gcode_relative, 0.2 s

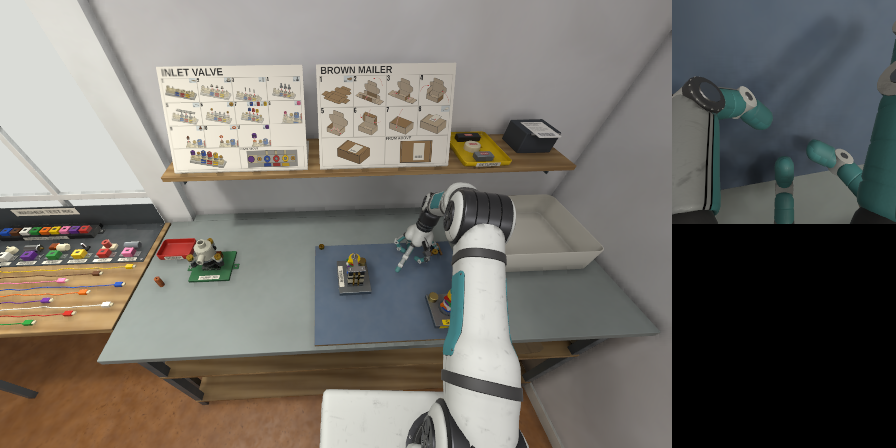R 690 -90 30, -5 15 -99, 81 58 5, 41, tips 0 -29 132, 113 -37 129, 17 23 133, -17 23 133, -114 -37 128. Base. Camera 25 188 857, 71 1 -71, 2 -100 0

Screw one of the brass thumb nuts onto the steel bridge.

G91 G1 X-13.5 Y-0.9 Z0.3 A0.0 B0.0 C0.0 S41.6
